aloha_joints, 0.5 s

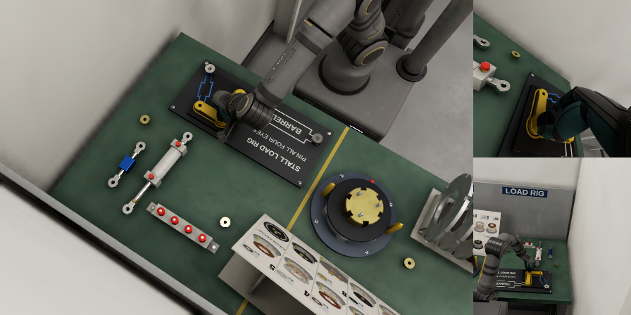R joints 32 16 17 111 -45 69 122, 384 -209 62, 0 0 -100, -43 -90 0, 14, tips 13 21 105, 13 57 105, 5 37 59. Torso joints 522. Base. Camera 789 38 1066, -30 -14 -94, -53 85 4
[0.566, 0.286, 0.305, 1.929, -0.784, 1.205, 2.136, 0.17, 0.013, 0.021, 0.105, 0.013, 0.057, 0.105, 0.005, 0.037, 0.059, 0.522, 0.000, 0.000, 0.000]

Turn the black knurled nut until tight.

[0.566, 0.286, 0.306, 1.928, -0.783, 1.206, 2.136, 0.21, 0.000, 0.020, 0.104, 0.025, 0.059, 0.105, 0.005, 0.037, 0.058, 0.522, 0.000, 0.000, 0.000]
